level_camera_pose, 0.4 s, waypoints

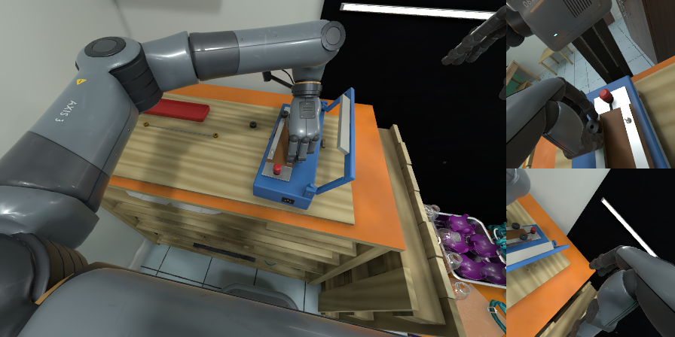R 389 162 330, 0 100 0, -7 0 100, 96, tips 17 -13 122, 29 106 123, 6 107 125, -18 107 121. L 102 371 335, 0 100 0, 0 0 100, 20, tips 17 -26 123, 25 -64 124, 6 -62 125, -13 -40 66. Base. Camera 482, 0 80 60, 100 0 0
R597540332500600500493500600096t500500500i500500500m500500500r500500500 L526593334500600500500500600020t500500500i500500500m500500500r500500500 B500500500

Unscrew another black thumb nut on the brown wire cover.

R597540333500600500494500600096 L525593334500600500471500596002t501488498i500506499m500505497r500500495
